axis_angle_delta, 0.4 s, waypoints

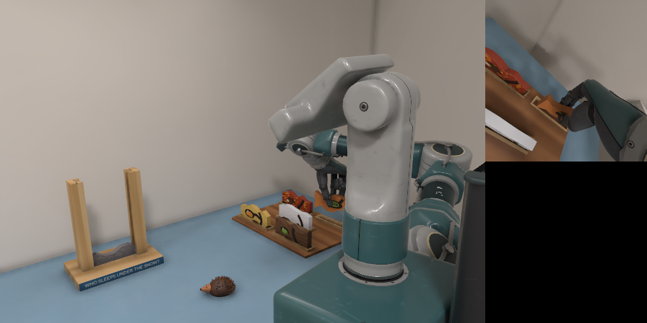R 442 -537 81, -11 -3 -99, -9 -100 4, 10, tips 15 32 125, 25 55 127, 6 57 125, -10 40 60, -21 40 54. Base. Camera -169 440 516, 67 -69 -27, -72 -69 -3

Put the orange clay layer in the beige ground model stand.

position: 4.8 8.9 7.3; rotation: 0.00 0.00 1.00 17.6; gripper: 0.0; thumb: 0.1 1.1 -0.3; index: -0.3 -0.7 -0.3; middle: 0.0 -0.4 -0.2; ring: 0.0 0.2 -0.4; little: 0.0 0.2 -0.3
base: -0.1 0.0 0.0
